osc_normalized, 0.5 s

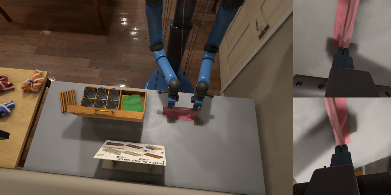R 521 -44 927, 31 -1 -95, 95 -1 31, 2. L 520 136 926, 32 0 -95, -95 1 -32, 2. Base. Camera 1024 -166 2255, -39 -4 -92, -9 100 0

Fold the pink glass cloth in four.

[-0.194, -0.001, -0.143, -0.002, -0.109, -0.002, 1.00, -0.194, 0.001, -0.142, 0.001, -0.107, 0.000, 1.00, 0.000, 0.000, 0.000]
